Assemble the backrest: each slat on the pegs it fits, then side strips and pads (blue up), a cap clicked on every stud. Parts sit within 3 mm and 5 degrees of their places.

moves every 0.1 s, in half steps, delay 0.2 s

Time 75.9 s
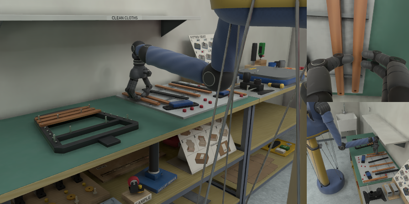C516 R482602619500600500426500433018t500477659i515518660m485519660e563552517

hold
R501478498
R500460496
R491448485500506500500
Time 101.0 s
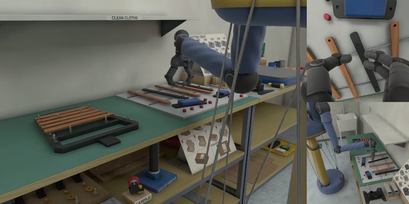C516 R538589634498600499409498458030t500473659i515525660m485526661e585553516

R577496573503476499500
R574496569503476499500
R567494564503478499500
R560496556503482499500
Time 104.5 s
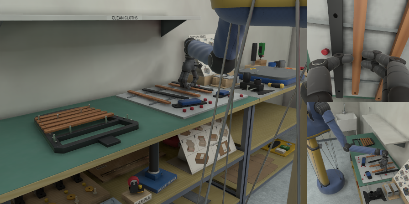C516 R555602680500600500430500429019t500477659i515518661m485518661e574541549

Rt500503497
R501494498t500504498i500497499m500497499
Rt500505498i500496499
Rm500496499
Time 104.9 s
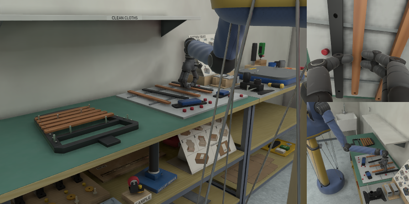C516 R555602680500600500430500429019t500477658i515518660m485518660e574541549

Rt500505498m500496498
hold
hold
hold
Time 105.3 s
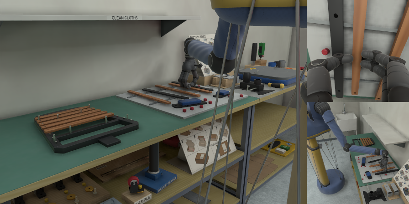C516 R555602680500600500430500429018t500477659i515518660m485518661e574541549

hold
R501494498
hold
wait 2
R501480498
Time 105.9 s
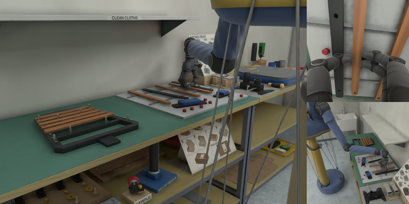C516 R555602680500600500430500429018t500477659i515518660m485518660e574541550

R500462496
R491446485500504500500
R479442468500508500500
R461456447500514500500
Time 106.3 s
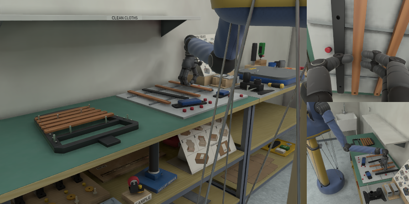C516 R555597679500600500429500429018t500477659i515518660m485518660e574541550

R448476427500520500500
R439490417500524500500e508520455
R436496413498526499500
R435498411497526501500
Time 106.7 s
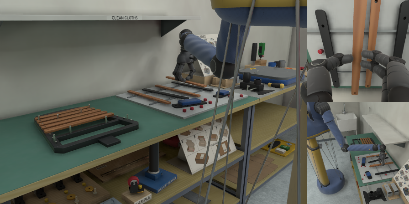C516 R545589667500600501421501438018t500477659i515518660m485518660e575545542

R435498413499524502500
R435500413499524502500
R435498413497526501500
R435498411497526501500e513510473
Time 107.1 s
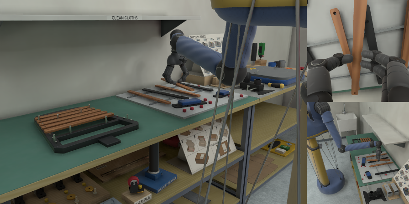C516 R531589648500600501411501455018t500477659i515518660m485518660e578549530

R435498411499524502500e515508476
R435498413499524502500e511506476
R435498413497526501500
R435498413497526501500
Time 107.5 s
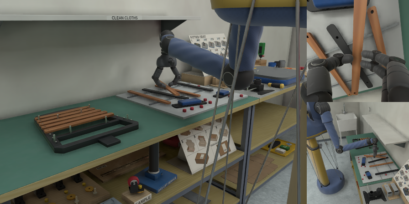C516 R516589628500600501404500473018t500477659i515518660m485518660e583552523

R435498411497524501500
R435496413499524502500
R435496413499524502500e501502498
R435498413499526502500
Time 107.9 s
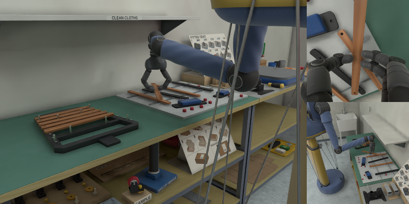C516 R502589609501600501400501491018t500477659i515518660m485518660e587553519

R435498413497526501500
R435496413497524501500
R435496413499524502500
R435498413499526502500e479498508
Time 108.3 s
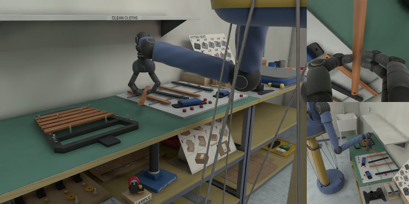C516 R487589590501600501401500511018t500477659i515518660m485518660e589553520

R435496413499526502500e473498510
R435496413497524501500e466498506
R435496413497524501500e461500504
R434496414499526502500e457500502
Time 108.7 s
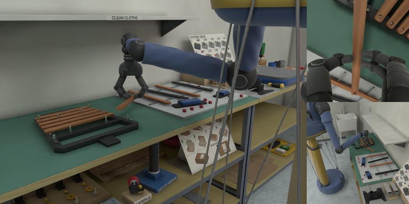C516 R473589571501600501405500530018t500477659i515518660m485518660e586552522

R432496414499526502500e453498501
R433496412499524502500e448498498
R433496412499524502500e445498495
R435498413497524501500e442498491
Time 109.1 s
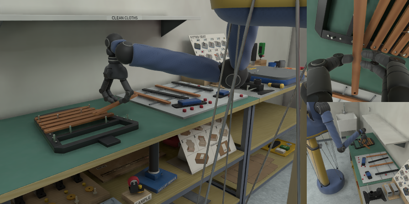C516 R458589552501600501412500547018t500477659i515518660m485518660e578551525

R435496413497524501500
R438496419499524502500
R444498426499522502500
R452502436499518502500
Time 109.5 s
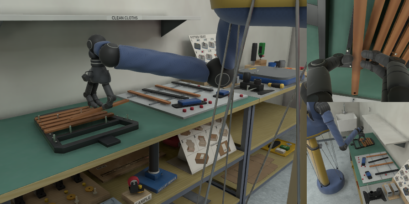C516 R444589533501600500422500563018t500477659i515518660m485518660e566550525

R463504448499514502500
R478510466499510502500
R489510482
R495506491
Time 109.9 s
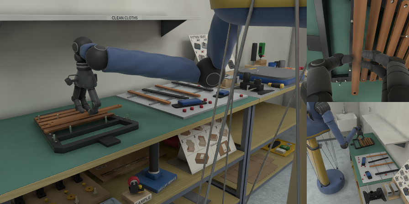C516 R434591521500600501431500572018t500477659i515518660m485518660e556549522

R499500497500500500500
hold
hold
hold
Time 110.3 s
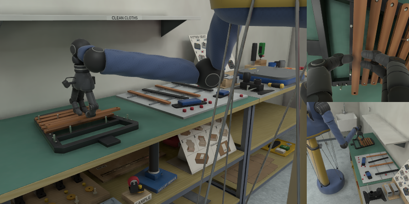C516 R433593519500600500432500573018t500477659i515518660m485518660e554550520

R503508499
R503518499
R501522498
R501520498
R502516496
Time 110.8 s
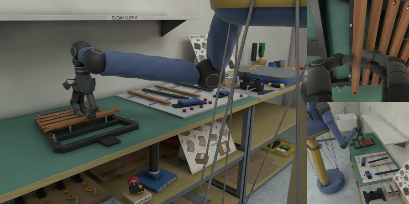C516 R433595520500600500432500573018t500477659i515518660m485518660e555550518

R501510498499500502500
R501510498
R501510498
hold
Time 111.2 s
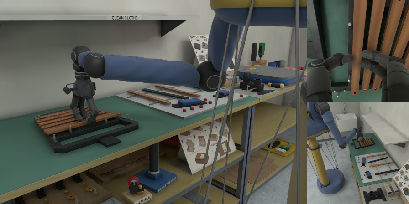C516 R433599520500600500432500573018t500477659i515518660m485518660e555551514

R501500498
hold
hold
Rt500504498i500497499m500497499
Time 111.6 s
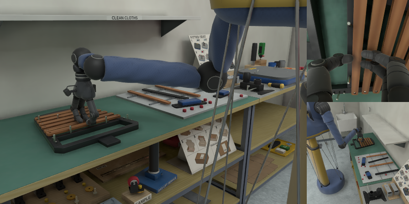C516 R433601520500600499432500573018t500477659i515517660m485517660e555552512

Rt500501500i500499500m500499500
Rt500499500i500501500m500501500
Rt500498500i500503500m500503500
Rt500496500i500504500m500504500
Rt500495500i500505500m500506500
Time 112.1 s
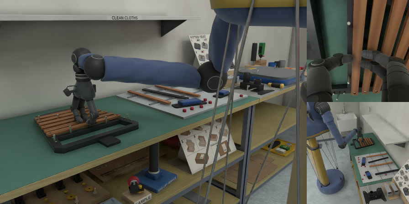C516 R433601520499600500432500573018t500476659i515517660m485517660e555552512

Rt500497499i500508500m500508500
Rt500499499i500508500m500508500
Rt500501500i500508501m500507501
R501498498t500501500m500505501
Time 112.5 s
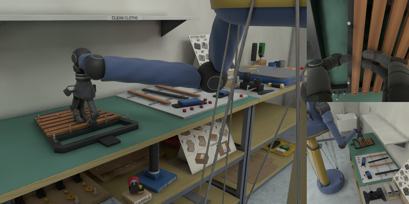C516 R433601520499600500432500573027t500472659i515522660m485522659e556552512

R501496498m500504501
R501482498e492494518
R503464499m500501501e491492533
R513448510501494498500i500498500m500497500e502492538
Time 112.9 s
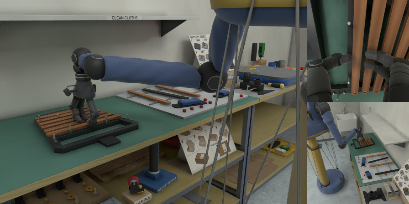C516 R433601520499600500432500573033t500473659i515528660m485528660e556552512

R524444524501486498500i500497500e513492539
R538456546500478500500i500497500m500497500e530498529
R553476562498470499500i500498500e546504515
R562490570498464499500m500499500e554508503
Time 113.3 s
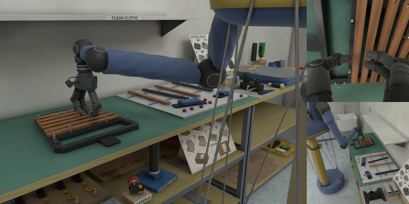C516 R436591523500600500428500570032t500473658i515528660m485527660e557550522

R561496572500462500500
R561498572503464499500
R563498573503464499500
R563498573503464499500
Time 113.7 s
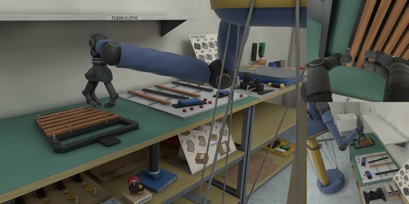C516 R448588538499600499413500549031t500473659i515526660m485526660e569551523

R561500572503464499500
R561498572503462499500e535502490
R561498572501462498500e531502490
R562498575501464498500e526502488
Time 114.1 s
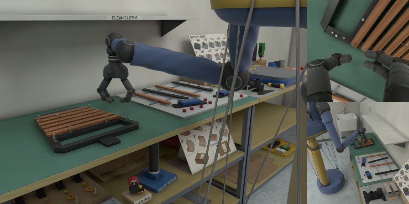C516 R462588555500600499403500523030t500473659i515526660m485526660e579553520

R563498573503464499500e522504486
R561498572503464499500e520504485
R561498572503464499500e512502488
R561496572503464499500e508502488
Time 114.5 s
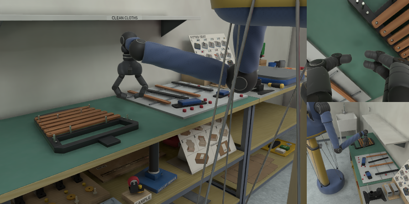C516 R476588571500600499400500494030t500473659i515526660m485526660e585553516

R561496572502464501500e502502490
R561498572503464499500e499502493
R561498572503464499500e495500496
R559498569503466499500
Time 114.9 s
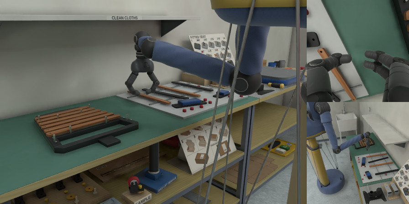C516 R489588588499600499406499466030t500473659i515526660m485526660e587554512

R553496562503468499500
R545496551501472498500
R534496540501478498500
R524498529503486499500
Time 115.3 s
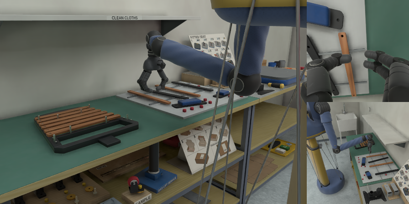C516 R502588604499600499418499443030t500473659i515526660m485526660e585555510

R516496518503492499500
R507496508503496499500
hold
hold
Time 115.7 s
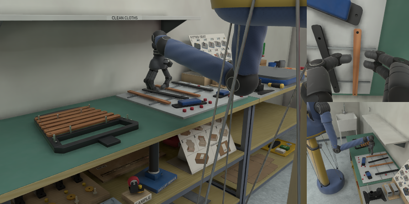C516 R508588611500600499426499433030t500473659i515526660m485526660e584554511

R502496496500500500500
hold
R501496498
hold
hold
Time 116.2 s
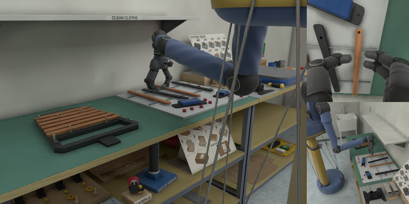C516 R508588611500600500426500432030t500473659i515526660m485526660e584554511

R490502508
R478510523
R465518537
R454524547
R450526552
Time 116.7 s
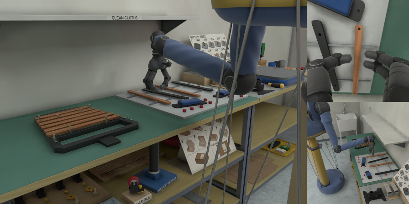C516 R506590614500600500426500432030t500473659i515526660m485526660e581554513

R454524547
R466522535
R479524521
R492522507
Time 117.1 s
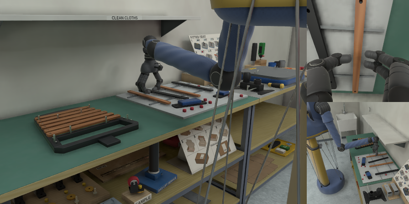C516 R495596625501600499426500433030t500473659i515526660m485526660e569551521

R500516500
R501508498
hold
hold
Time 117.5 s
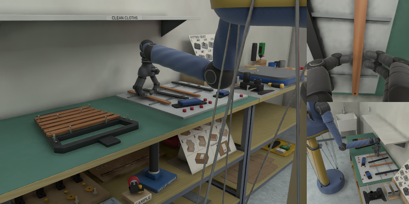C516 R492602628500600499426500432030t500473659i515526660m485526660e566551522

hold
Rt500504500i500495500m500495500
hold
Rt500504500i500495500m500495500
Rt500503500i500495500m500495500
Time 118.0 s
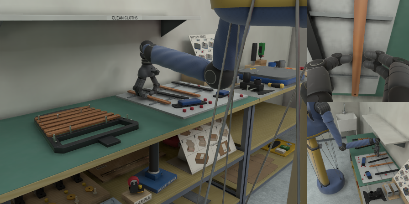C516 R492602628500600500426500432027t500475659i515524660m485524660e565551522

Rt500503500i500495500m500495500
Rt500503500i500495500m500495500
Rt500499499i500499499m500499499
Rt500502498i500499499m500499499
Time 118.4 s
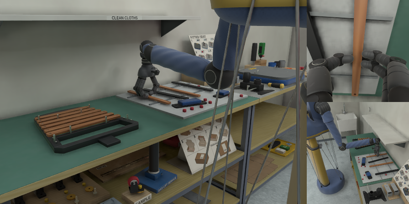C516 R492602628500600500426500432019t500477659i515519661m485519660e565551522

Rt500504497i500498498m500498498
hold
Rt500505498i500496499m500496499
R501494498
R501492498
hold
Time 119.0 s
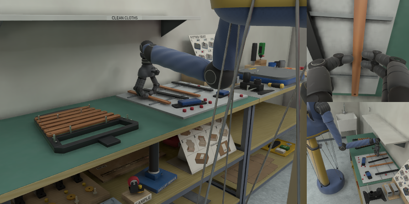C516 R492602628500600500426500432018t500477659i515518660m485518660e565551522

hold
hold
R502480496
R501462494500502500500
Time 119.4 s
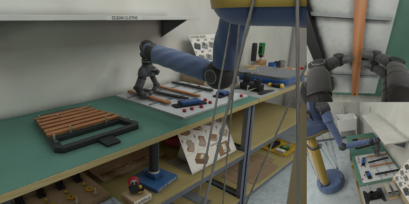C516 R492602628500600500426500432018t500477659i515518660m485518660e566551522

R495448482500506500500e510498518
R487444466500512500500e516498514
R477458441500522500500e517502501
R464476420500530500500e518504490
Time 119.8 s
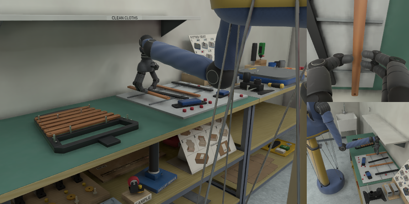C516 R491593626500600500424500435018t500477659i515518660m485518660e568551524

R459490406500536500500e519506487
R458494404497538501500e517504488
R457498401497538501500
R457498401497536501500
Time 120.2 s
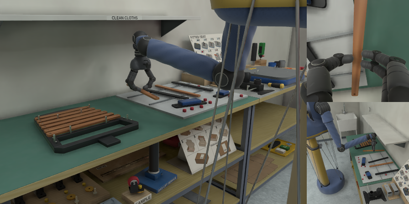C516 R483589608500600501411501455018t500477659i515518660m485518660e574552522

R457498401497536501500
R456496400499538502500
R457498401499538502500e502498505
R457498403497538501500
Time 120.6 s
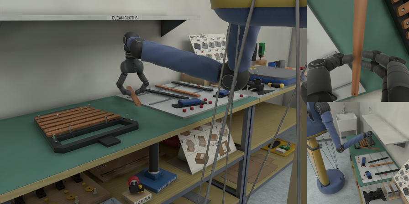C516 R472589584500600501401500486018t500477659i515518660m485518660e579552521

R457498403497538501500
R456498400497538501500
R457496401498536499500
R457494403498536499500e473496510
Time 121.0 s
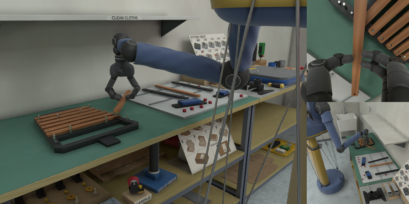C516 R464590565500600501401500511018t500477659i515518660m485518660e579552523

R455496402499538502500e469498505
R456498400499538502500e465498499
R456496400497538501500e460498497
R457496403497536501500e456498495
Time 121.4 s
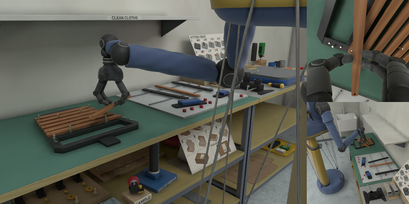C516 R455590544500600501408500539018t500477659i515518660m485518660e575551526

R459496408497534501500e455498492
R462496414497532501500e455498488
R467500428499528502500
R474506442499522502500
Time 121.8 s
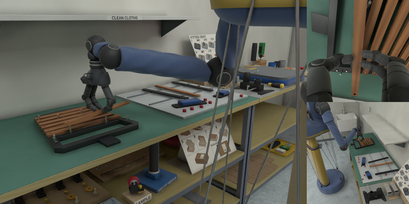C516 R445589524500600501421500562018t500477659i515518660m485518660e566549528

R483508461497514501500
R492510479497508501500
R498506490
hold
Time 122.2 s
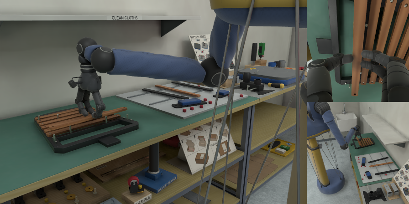C516 R440591513500600500431500573018t500477659i515518660m485518660e560549525

R501498498
hold
hold
hold
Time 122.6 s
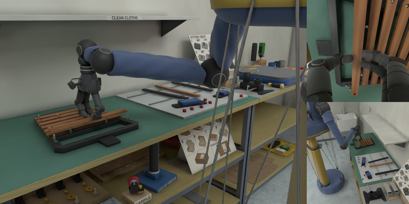C516 R440592512500600499432500573018t500477659i515518660m485518660e560550523

R501508498
R503520499503500499500
R503524499
R501520498
R501516498
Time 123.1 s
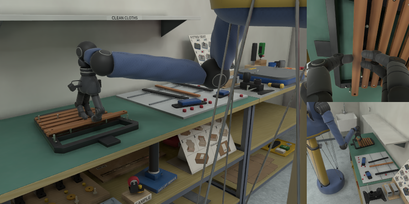C516 R440595512500600500432500573018t500477659i515518660m485518660e560550522

R501512498
R501510498
R501508498
R501504498
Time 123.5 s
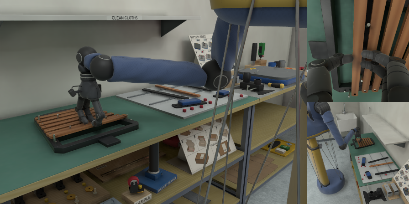C516 R440599512500600500432500573018t500477659i515518660m485518660e561551518

hold
hold
Rt500503499i500498499m500498499
Rt500499500i500499500m500499500
